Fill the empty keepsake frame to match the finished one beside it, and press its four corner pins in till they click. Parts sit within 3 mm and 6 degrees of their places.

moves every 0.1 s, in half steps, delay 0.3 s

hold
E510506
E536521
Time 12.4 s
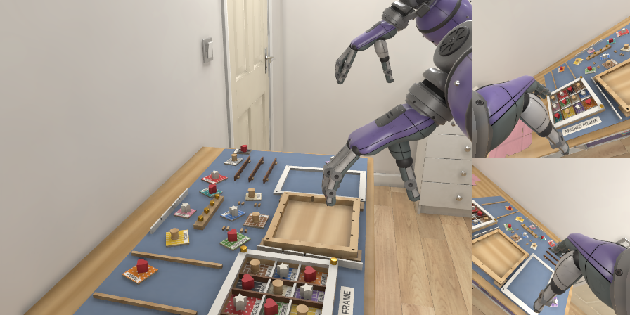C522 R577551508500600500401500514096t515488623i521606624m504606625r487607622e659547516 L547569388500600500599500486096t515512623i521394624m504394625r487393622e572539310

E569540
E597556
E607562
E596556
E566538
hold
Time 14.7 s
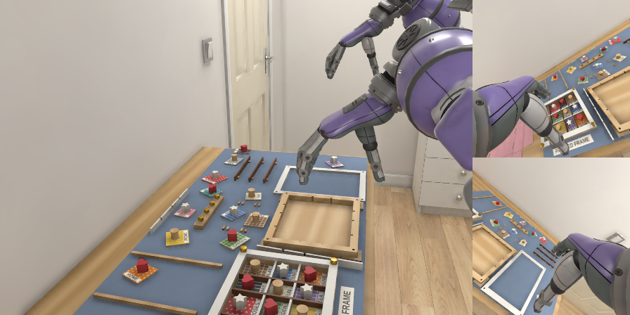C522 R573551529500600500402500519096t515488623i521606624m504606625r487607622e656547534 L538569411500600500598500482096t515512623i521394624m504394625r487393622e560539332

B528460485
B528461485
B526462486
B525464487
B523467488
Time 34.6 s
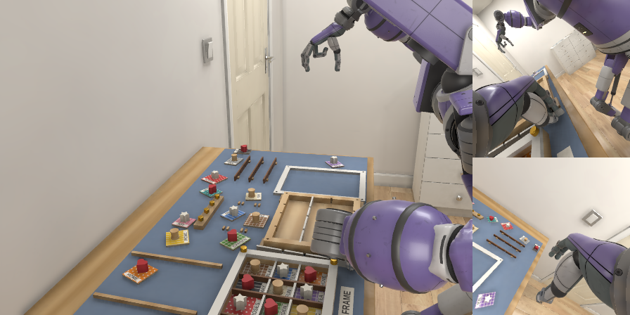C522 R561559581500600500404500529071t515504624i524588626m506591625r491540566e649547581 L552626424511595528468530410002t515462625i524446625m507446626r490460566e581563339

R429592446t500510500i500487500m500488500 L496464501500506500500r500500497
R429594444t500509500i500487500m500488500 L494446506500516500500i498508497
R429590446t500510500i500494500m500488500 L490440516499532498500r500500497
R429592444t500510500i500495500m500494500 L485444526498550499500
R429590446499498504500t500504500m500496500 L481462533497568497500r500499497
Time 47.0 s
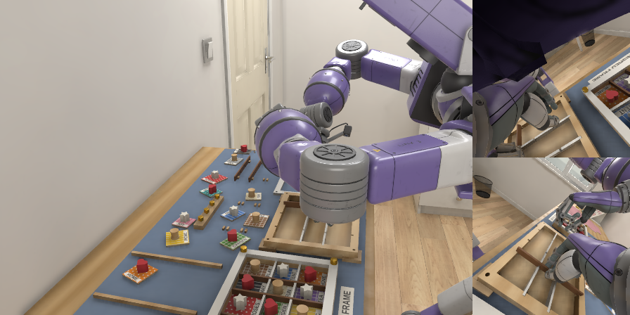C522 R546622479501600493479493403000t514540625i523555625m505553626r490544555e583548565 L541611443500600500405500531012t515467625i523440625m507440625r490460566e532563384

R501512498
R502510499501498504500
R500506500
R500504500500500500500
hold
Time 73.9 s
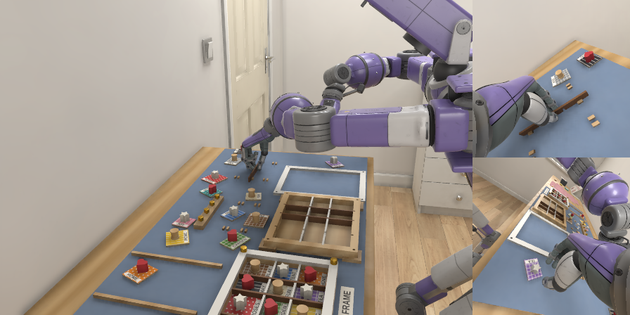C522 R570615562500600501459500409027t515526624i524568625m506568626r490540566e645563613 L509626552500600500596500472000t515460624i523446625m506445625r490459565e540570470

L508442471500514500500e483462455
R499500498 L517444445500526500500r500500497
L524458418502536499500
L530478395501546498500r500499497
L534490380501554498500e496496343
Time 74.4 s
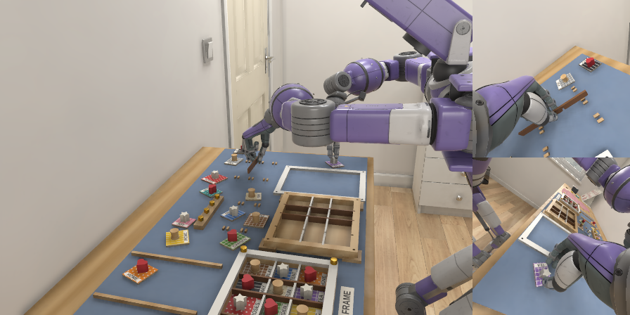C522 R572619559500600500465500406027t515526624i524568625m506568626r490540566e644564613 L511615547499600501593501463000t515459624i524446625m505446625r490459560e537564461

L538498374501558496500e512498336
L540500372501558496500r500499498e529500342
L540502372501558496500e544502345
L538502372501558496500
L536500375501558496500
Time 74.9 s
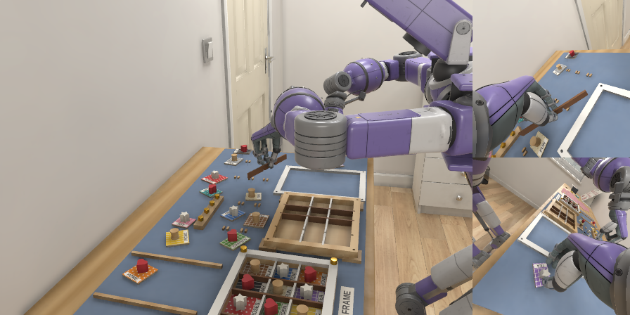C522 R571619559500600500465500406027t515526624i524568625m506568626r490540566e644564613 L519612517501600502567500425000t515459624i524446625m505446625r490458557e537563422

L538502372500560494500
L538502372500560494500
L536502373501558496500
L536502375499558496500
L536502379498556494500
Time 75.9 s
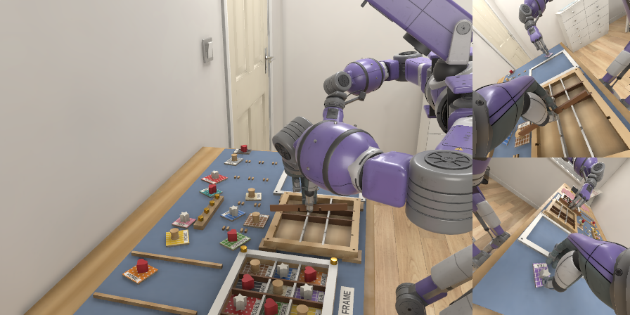C522 R571619559500600500465500406027t515526624i524568625m506568626r490540566e644564613 L537614457507600498478500403000t515459624i524446625m505446625r490458556e570565377

hold
L500502500
hold
hold
hold
R500502500 L499502498
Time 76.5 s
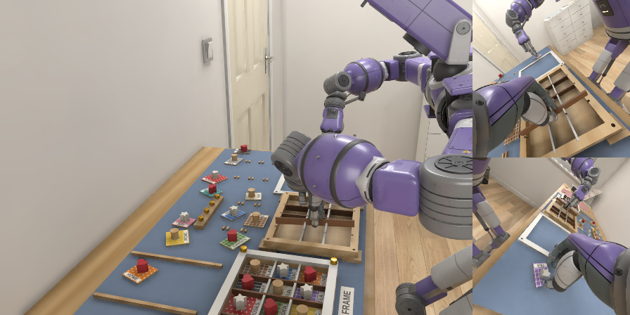C522 R571619559500600500465500406027t515526624i524568625m506568626r490540566e644564613 L539618453508600498472500404000t515459624i524446625m505446625r490458556e571565376

R500504500 L499506496503500497500
R499508498 L499510496507500496500
R499508498 L499508496505502496500i497511495r500499500
R500510500 L499506496
R500510500 L498504494
R500510500 L498504494501500502500
R500510500 L497504497501500504500
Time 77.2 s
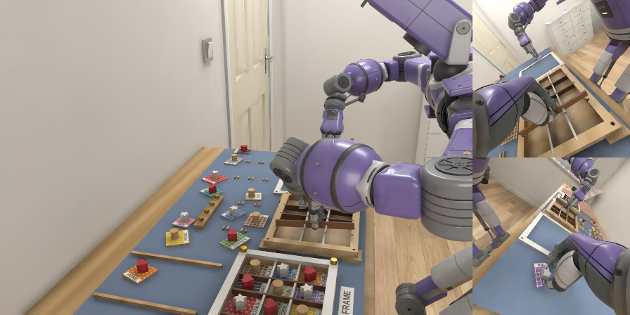C522 R571621559500600500465500406027t515526624i524568625m506568626r490540566e643564613 L538620452510600501471504404000t515459624i523446625m505446625r490457556e572566376

R500510500 L498506499501500504500
L498506501501500504500
L500506500501500504500
L500504500502500506500
L500504500
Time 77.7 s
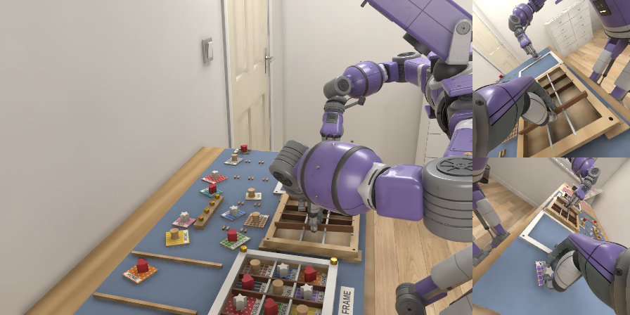C522 R571623559500600500465500406027t515526624i524568625m506568626r490540566e643565613 L538621452508600501471504404000t514459624i522446625m505446625r490457556e573566375

L501504502
L501504504
L502502506
L501502504501500502500
L502506501
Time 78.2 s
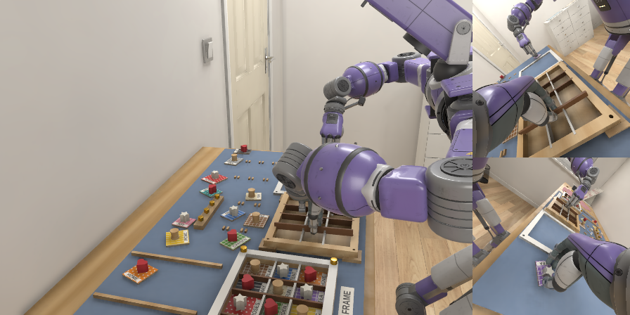C522 R571623559500600500465500406027t515526624i524568625m506568626r490540566e643565613 L538622452505600502471504404000t514459624i522446625m505446625r490457556e573566375

L501508498501500502500
L501510498501500504500
L499510498
L500512500501500504500
L500512500t501481492i499510496
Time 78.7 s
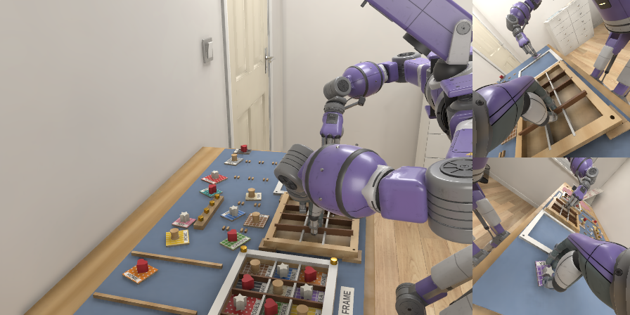C522 R571623559500600500465500406027t515526624i524568625m506568626r490540566e643565613 L538623452504600502471503404000t515460624i522446625m505446625r490457556e574566374

hold
hold
L500500500
hold
hold
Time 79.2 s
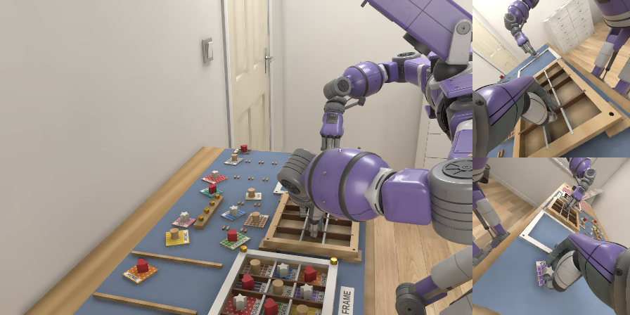C522 R571623559500600500465500406027t515526624i524568625m506568626r490540566e643565613 L538625452501600503471503404000t514459624i523446625m505446625r490457556e574566374

hold
R500500500498498501500t500502500i500497500m500497500 L500502500t501485495i498508497m500507497
Rt500505500i500495500m500494500 L499504498500498500500t500494498i499503499m500503499
Ri500495500 Lt500501500i500499500m500499500
Rt500504500i500494500m500494500 L499502498500500500500
Rt500503500i500494500m500494500 L499492498t500502500i500499500m500499500
Rt500503501i500494500m500494500 L498478499t500503500i500498500m500498500
Rt500504500i500494499m500494499 L487460500500498500500t500506500i500495500m500495500r500501501
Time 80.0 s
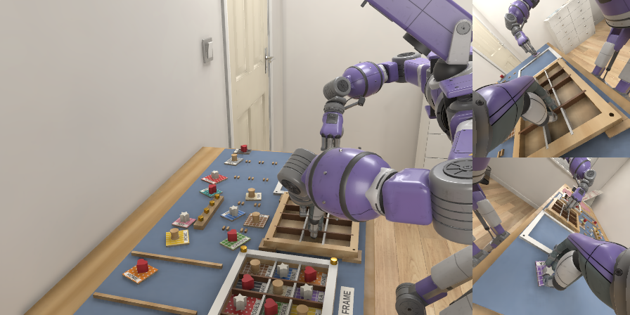C522 R571623559500600499466499406017t515530624i524563626m506562626r490540566e643565613 L538625452501600503471503404001t514460624i523444625m505444625r490457556e575566374

R500500500500502500500t500499500i499494500m500499500 L473450502500494500500r500502505
Rt500505499i499498500m500498499 L446458501498488501500t501504500i500498500m501498500r500503506
Rt501511497i499497499m500496498r500500498 L421476500498482501500r500502506
Rt502517495i499495497m500493497r500500497 L398492499498478499500m501500500r500501505
R500498500t502516495i498494497 L385498498498476501500i501500500r500500504
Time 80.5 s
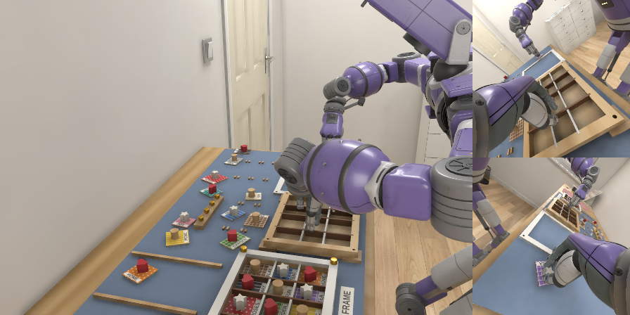C522 R571623559500600499465499406010t515531625i524555626m506556626r490540566e643565613 L534617452501600503474503404012t514466624i523439625m505439625r490458559e573565375

R500488500t502516495i498492497m499492496r500500497 L379502500496474501500e441500547
R499476498500498500500m499491496r500500497 L384502501496474501500e442500550
R499458488502496499500 L400508500496478501500e455502545
R495444470501490498500r500501497 L418516499499482502500
R489446441503480497500 L447524497499488502500
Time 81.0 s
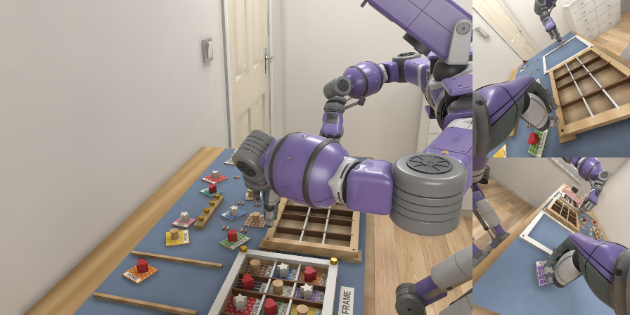C522 R571622559500600499465499406007t515534624i524556626m506556626r490540562e643564613 L507615452502600501494501400013t515467624i524440625m506439625r490460565e559567385

R483458413503472497500 L472524498499494502500
R480476389505464496500t501516495m499492496r500501497 L489516499
R480492375507460496500e356492469
R478498367508458498500e343486448 L500502500
R478500367506458498500r500501499e349486432
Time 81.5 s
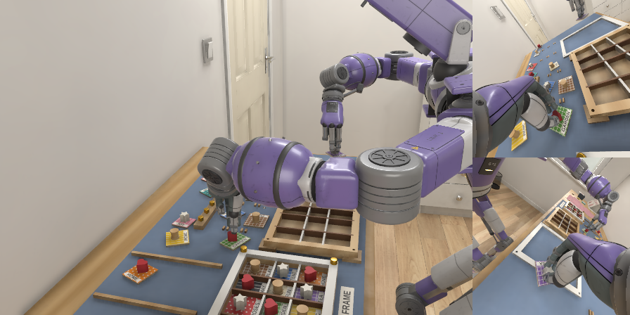C522 R569610545501600502480502402007t515534625i524556626m507556626r490541559e625562612 L492620451501600500505500400013t515467624i524440625m506439625r490460566e553569392

R478500367506458500500e356492415
R480500366506456500500e363492396
R478498369506458500500e377488380
R478500369506458500500
R481500370507458502500
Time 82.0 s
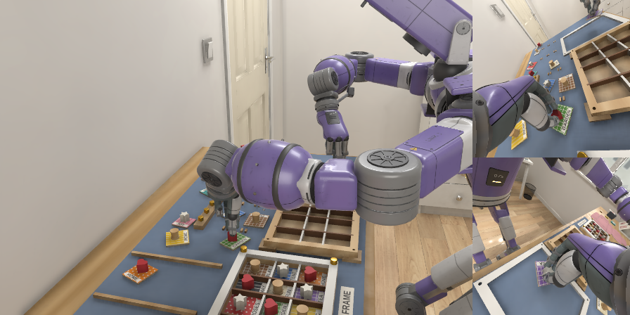C522 R563610512501600510517509402007t515534625i524556626m506556626r490543556e587559592 L492620451500600500505500400013t515467624i524440625m506439625r490460566e553569392

R482500374507460502500
R484510390505466503500e450498371
R487522412503472503500
R493528446501482504500
R496530472501490502500
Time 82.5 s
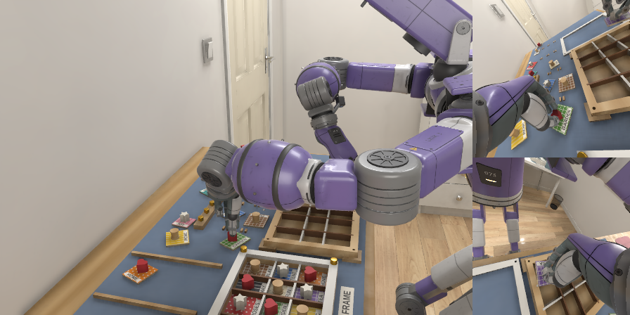C522 R558610479497599516551516416007t515534625i524556626m506556626r490543556e565559557 L492620451500600500505500400013t515467624i524440625m506439625r490460566e553568392

R497516490
hold
hold
R500500500
hold
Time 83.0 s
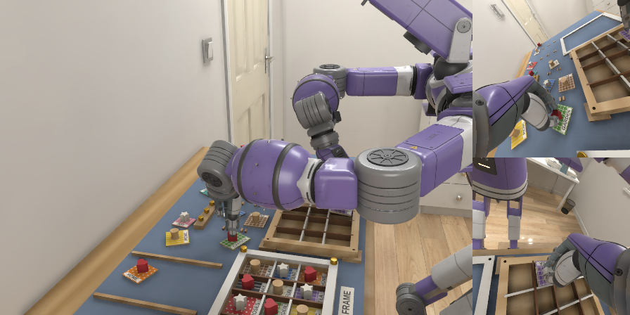C522 R556615469493598517561518422007t515534625i524556626m506556626r490543556e563561547 L492620451500600500505500400013t515467624i524440625m506439625r490460566e553568392

hold
hold
L501500502
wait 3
R500502500498498501500 Lt500506500i500494500m500494500
R501506502496498501500 Lt500509500i500491500m500491500
R501508502496498499500
R499510502
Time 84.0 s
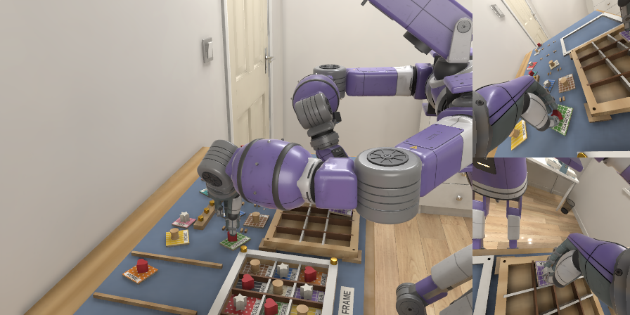C522 R556615469493598517561518422007t515534625i524556626m506556626r490543556e563561548 L492620452500600500505500400013t515467624i524439625m506439625r490460566e553568392

R499508498498500501500
R503506495 L501504502500502500500
R505504494496500499500 L501508504
R502508499488500495500 L501510502
R497510505483500492500 L498508501
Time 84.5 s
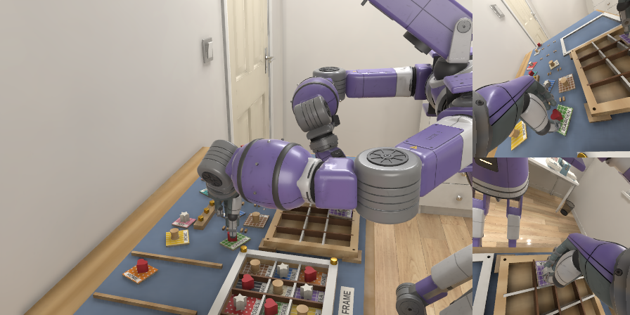C522 R556617469493599514561516423007t515534625i524556626m506556626r490543556e563563549 L492620452500600500505500400030t515476624i524431625m506430625r490460566e553568392

R498512507481500493500 L498506501
R498512507484500494500t501516495i499493498m500493498 L500506500
R498510507486500496500 L500508500
R498510507490500495500 L500508500
R497512505i498493497m499492496 L500504500
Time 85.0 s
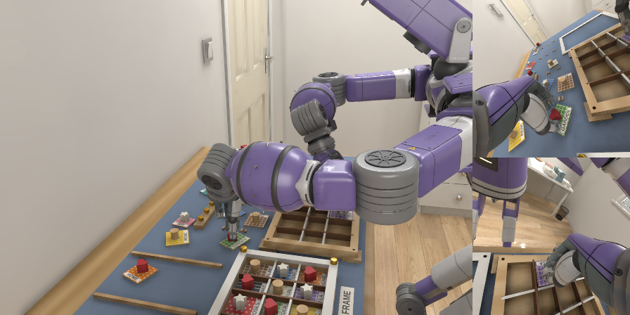C522 R556620469497600502562504421007t515534625i524555626m506555625r490543556e565570554 L492622452500600500504500400031t515476624i524431625m506430625r490460566e553569392

R499510502
hold
hold
hold
Rt500509498i499496499m500496498 Lt500495500i500505500m500505500
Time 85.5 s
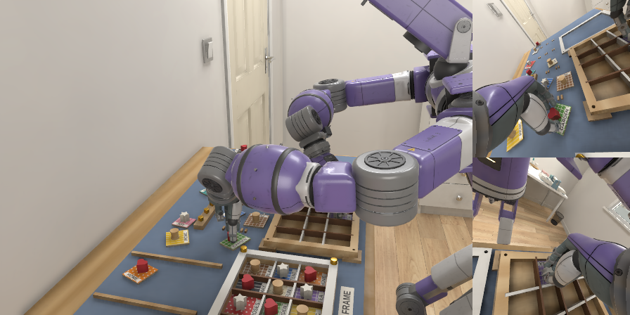C522 R556622470500600497562497421007t515534625i524555626m506555626r490543556e566574556 L492623452500600500504500400031t515476624i524431625m506430625r490460566e553569392

R500500500500498500500t500501500i500499500m500499500
Rt500499500i500501500m500501500 Lt500495500i500505500m500505500
R500498500500500500500t500499500i500502500m500501500 Lt500496500i500505500m500505500
R500488500t500498500m500502500 Lt500496500i500505500m500505500
R499476502500502500500t500498500i500503500m500503500e498480507 Lt500496500i500506500m500505500
R493466510500510500500t500493499i500508499m500510499r500499503 Lt500499500i499506500m500506500
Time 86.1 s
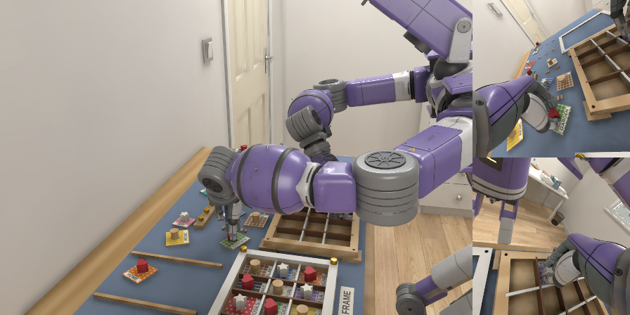C522 R556622470500600497562498422010t515532625i524557626m506557626r490543556e566574556 L492623452500600500504500400020t515471624i524436625m506436625r490460566e553569392

R483464526500520500500t500492499i500511499m500511499r500499505 Lt500498499i499502499m500502499
R467474551500540500500t500495500r500499505 Lt501492498i499503499m500503498r500500499
R453490576500558500500t500499500i500504500r500499506 Lt502485496i499504498m500504497r500500497
R441498597500576500500r500499505e548480601 Lt501485495i499506498m500506497
R432500609500586500500r500499504e559474603 L500498500t501485495i499508497m499507497r500500497
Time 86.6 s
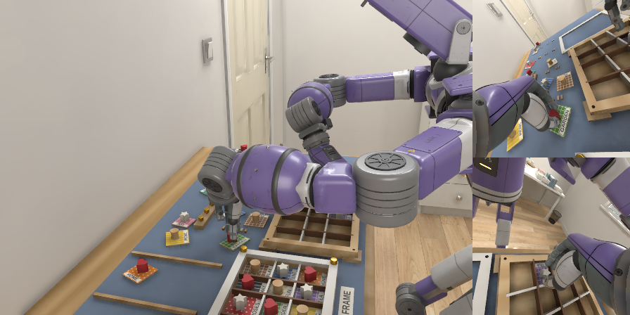C522 R553615473499600497554498416028t515525624i524567625m506567626r490542559e567569563 L492623452500600500504500400014t515470624i524441626m506441626r490460566e553570392

R427500615500590500500e565474595 L500488500t501486496m499508497r500500497
R429500614499588498500e562476578 L502476501t501487496
R428500617501590498500 L511456503499498498500m500505498r500499497
R426500617501590498500 L526444505499494496500
R425498616502592499500 L553446510500484494500
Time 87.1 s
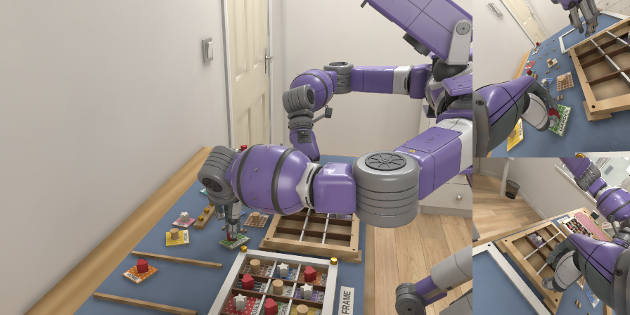C522 R537614499498600498487498401029t515525624i524569625m506569625r490540566e582563587 L492622452500600500504500400010t515466624i525441625m506442625r490460561e553569392

R425500616500592500500 L579462512500476492500r500499498
R429500613500590500500e522484517 L599480517500472487500
R427500615502592499500e510486507 L612490519500468485500
R427500615502590499500e497490497 L616498520502466485500r500499498
R425502616502592499500e483496486 L618502520502466487500
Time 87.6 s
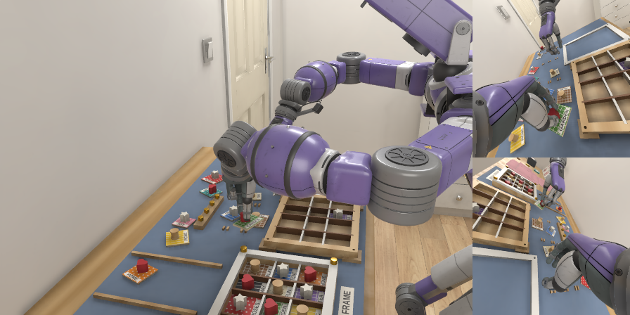C522 R518614529499600499419498441029t515525624i524569625m506569625r490540566e592559596 L505611454505600500517499401010t515466624i525441625m506442625r490458558e562565383

R425502614500590500500e473500479 L603514518505472488500
R428502611500588500500e464502471 L582524516503478489500
R438508595502576499500e461506466 L551530510502486491500
R451512575502562499500e462502463 L526524505501492496500
R468524547501540498500e473508470 L511518501501496498500
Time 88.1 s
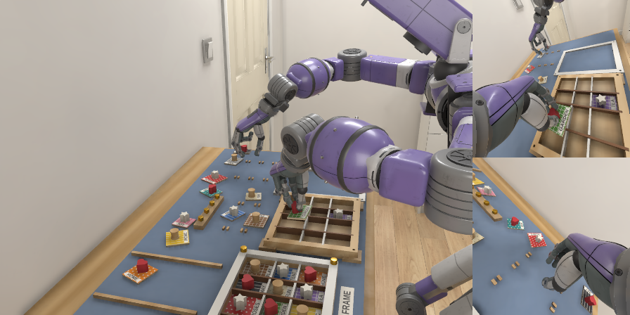C522 R500615559499600499401500516029t515525624i524569625m506569625r490540566e588558593 L533612459515599504542497410010t515466624i525441625m506442625r490457555e576564373

R482524524502522499500 Li497509497
R494518508
hold
R500502500500500500500
hold
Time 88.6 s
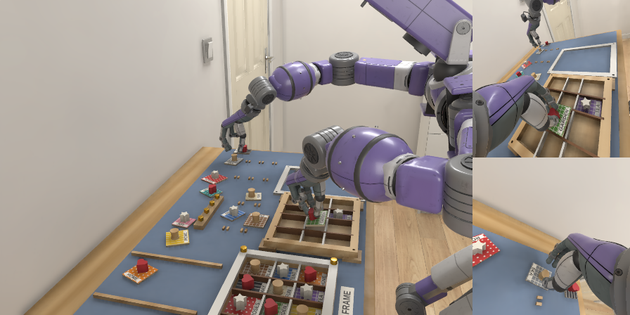C522 R491619573500600500415500553029t515525624i524569625m506569625r490540566e582560587 L538616460518598506548497412010t515466624i524441626m506442625r490457555e578564372

hold
R499502498 L500504500502498501500
R502506499 L500506500507498502500
R502508499 L502510499
R500510500 L500510500
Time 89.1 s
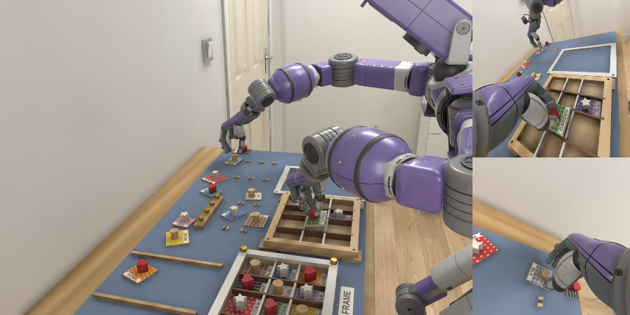C522 R491619573500600500415500553029t515525624i524569625m506569625r490540566e582560587 L538616460518598506547497412010t515466624i524441626m506442625r490457555e578564372

R500510500 L496508499
R500510500 L493504496
R500508500 L497504497498500507500
R500508500 L502506499494500514500
R500506500 L507510502493500519500
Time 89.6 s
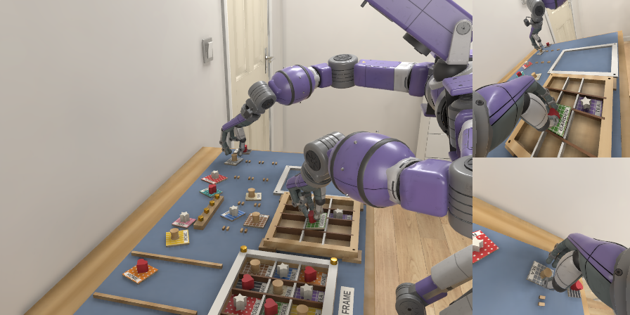C522 R491621573500600500415500553029t515525624i524569625m506569625r490540566e582561587 L538618460517598509548500412010t515466624i524441626m506442625r490457555e579564371

L507510502494498516500
L507512502496498514500
L507510502495500512500
L505510503
L502510501499500504500
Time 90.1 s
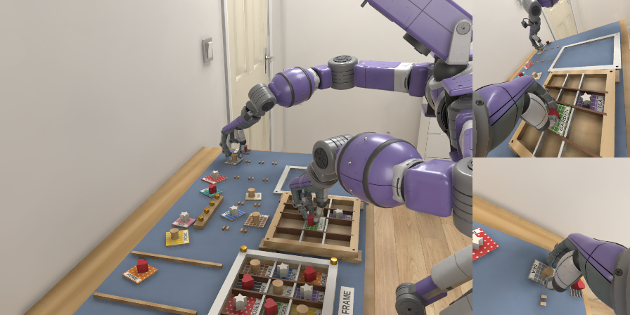C522 R491623573500600500415500553029t515525624i524569625m506569625r490540566e582562587 L538620460505600504549502413010t515466624i524440626m506442625r490457555e581564371

hold
Li498510496m501503499
hold
hold
hold
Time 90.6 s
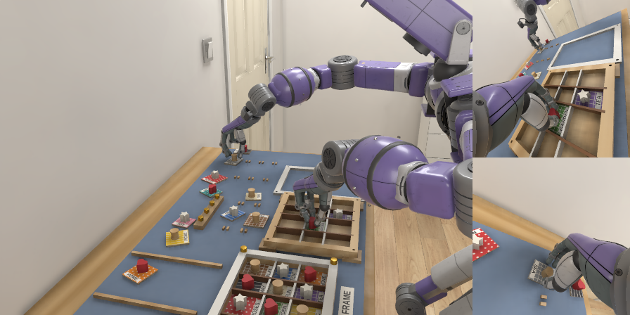C522 R491623573500600500415500553029t515525624i524569625m506569625r490540566e582562587 L539622461499600503549503413010t515466624i524440626m506443625r490457555e581564371

R501500502500498500500t500505500i500496500m500495500 Lt500494498i499505498m500502499
Lt499500500i499500500m499500500
Rt500505500i500496500m500494500 Lt500501500i500499500m500499500
Rt500504500i500496500m500494500 L500498500t500501500i500498500m500498500
Rt500504500i500496500m500494500 L498488501t500501500i500498500m501497500
Rt500504500i500496500m500494500 L498478501t500502500i500497500m500496500
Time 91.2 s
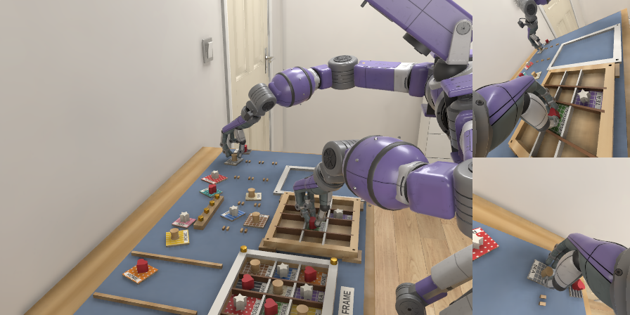C522 R491623573500600500415500553021t515529624i524565625m506565626r490540566e582562588 L539622461500600503549503413012t515468624i524440625m506442624r490457555e581564371

Rt500499500i500495500m500499499 L487468500t500507500i499492500m500490501r500501504
Rt500504499i499499500m500497499 L468466497m500491501r500501505
Rt501511497i499498499m500496498r500500498 L437476498t500504500i500496500r500501505
R500498500t502515495i499497498m500494497r500500497 L409490495499500498500m500499500r500501506
R500490500t501511497m500495498 L384500494r500501505e437502535
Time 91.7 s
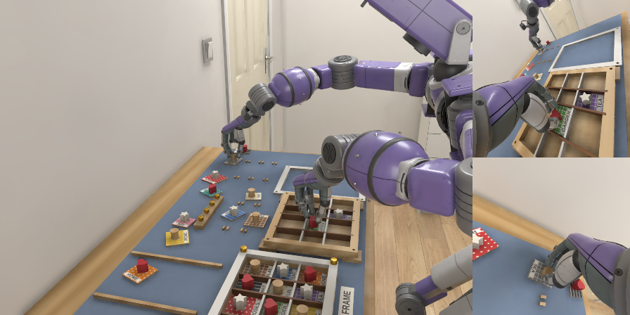C522 R491623573500600500415500553015t515530625i524560626m506560626r490540566e582562588 L537617460499600503549503413024t515473624i524433625m506434625r490458557e580564371

R499476498i499494498m500494498r500500497 L369502493498502501500r500501504
R502456487500496500500i499493498r500500497 L362500492
R508444471501488502500t500510497 L362502492498500501500
R516448439499476502500t500511497r500501497 L362502492
R522462412499464502500e510476507 L365502494498500501500
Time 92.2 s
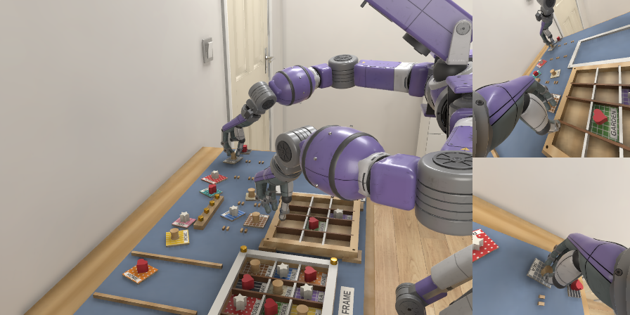C522 R491620573500600500415500552013t516533624i524562625m507559626r490540562e583560588 L510615459501600502548502412029t515475624i524431625m506431625r490460565e565565380

R527480392499456502500r500501497e505484503 L369502493
R532492380497450505500t501513496i499493498m499493497e500496500 L371502492
R533502371497446503500t501515496r500501498e497504497 L388508493
R534500367497444503500e488500487 L405514496497500503500
R535500363495444504500i498493498r500501499e482502480 L436524496
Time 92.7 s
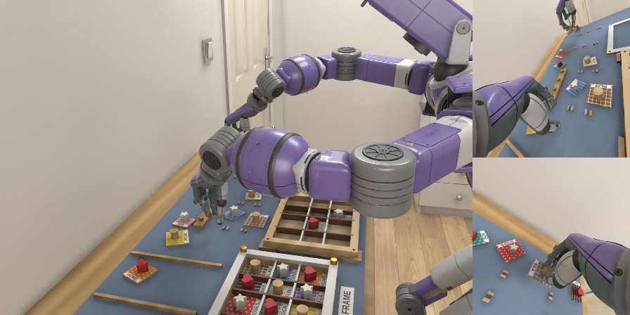C522 R496610553497600499404498527012t515533624i524561625m507559626r490542558e584555589 L476615457502600502547500412029t515475624i524431625m506431625r490460566e546567401

R535500363495444504500i498492498e476508474 L464526498
R535500363494442502500e471506467 L484520496
R534500365494444502500e467508460
R534500365492444502500e466508454 L498502499
R534502365494444502500
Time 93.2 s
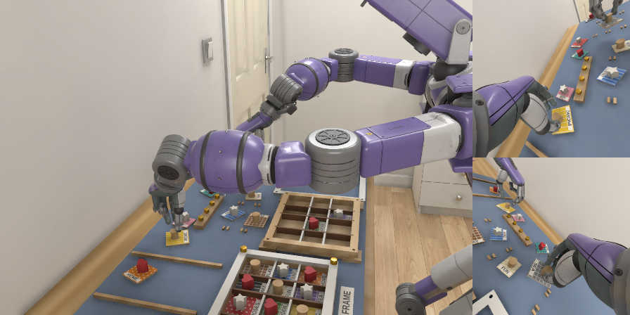C522 R505610519496600494403494478012t515534624i524562626m506558626r490543556e579556583 L458620457501600501547500412029t515475624i524431625m506431625r490460566e538569420

R533498363494444502500
R532500366494446500500 L500500500
R532502368494446500500e461520418
R532502368494444500500e465524410
R528510381494450500500e472532412
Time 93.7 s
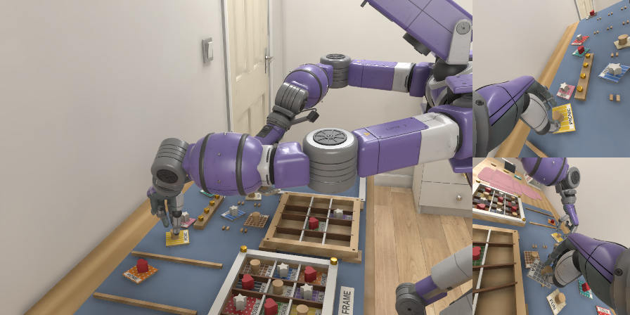C522 R514610484499599488425491434012t515534625i524562626m506558626r490543556e569560568 L458620456501600500547500412029t515475624i524431625m506431625r490460566e538569420

R522520404494460500500
R516530439496474501500t500513495
R509528466498486501500
R502520487
R501508496500498500500
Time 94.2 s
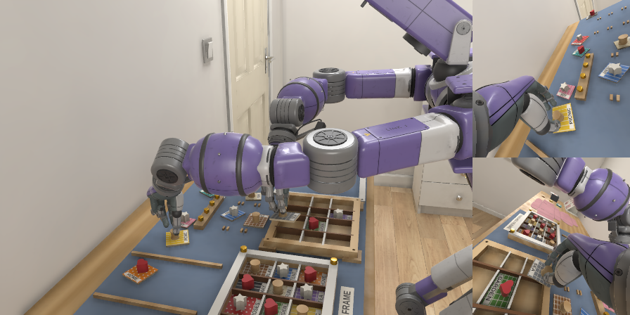C522 R521612454506599484458488410012t515534624i524562626m506558626r490543556e563567548 L458620456501600500547500412029t515475624i524431625m506431625r490460566e538569420

hold
hold
hold
R497502505494498502500 L502502501
R494504508488492503500 L502506501
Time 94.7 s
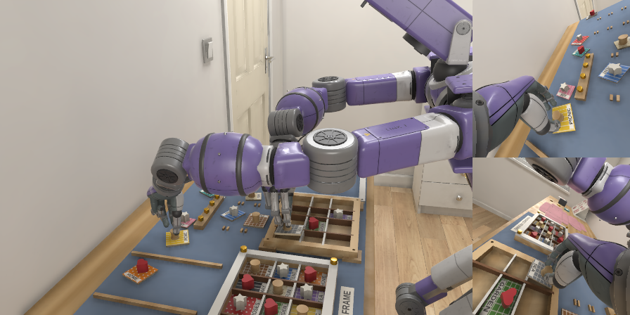C522 R522616451506599484462488408012t515534624i524561626m506558626r490543556e563569546 L458620456501600500547500412029t515475624i524431625m506431625r490460566e538569420

R493508506488492503500 L502508499500502500500
R497508503 L500508500
R499506502 L500506500
R497504505 L500506500
R497506503507500502500 L500506500
